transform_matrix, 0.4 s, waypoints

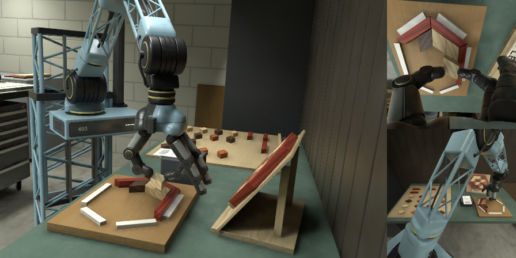R 776 -103 82, -1 1 -100, 79 61 0, 26, tips 0 -26 158, 30 108 169, 0 23 160, -30 108 170. Base. Camera 1388 -509 361, -76 62 -21, 62 78 6
matrix: -0.615 0.789 -0.009 0.776 0.789 0.615 0.010 -0.103 0.013 -0.001 -1.000 0.082; gripper: 0.026; thumb: 0.000 -0.026 0.158; index: 0.030 0.108 0.169; middle: 0.000 0.023 0.160; ring: -0.030 0.108 0.170
base: 0.000 0.000 0.000

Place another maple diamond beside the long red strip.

matrix: -0.614 0.790 -0.002 0.780 0.790 0.614 0.004 -0.109 0.005 0.001 -1.000 0.067; gripper: 0.011; thumb: 0.000 -0.025 0.157; middle: 0.000 0.020 0.159
